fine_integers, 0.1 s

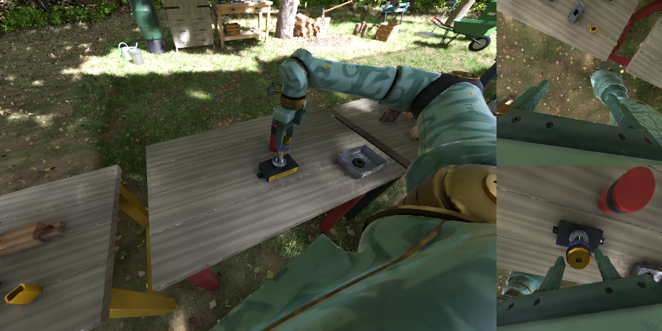R 449 -395 171, -1 0 -100, 28 -96 0, 56. L 332 482 446, 0 0 -100, 0 -100 0, 110. Base. Head -34 49. Camera 154 -44 532, 54 -37 -75, -56 -83 0
44884,-39451,17055,31102,4426,-116,5571,33208,48201,44644,-31415,-2,57,11000,0,0,0,-6000,8514

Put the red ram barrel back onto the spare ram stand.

45263,-39683,19304,30213,8578,-122,5871,33205,48220,44640,-31418,-3,54,11000,-1,-13,-1,-5991,8514
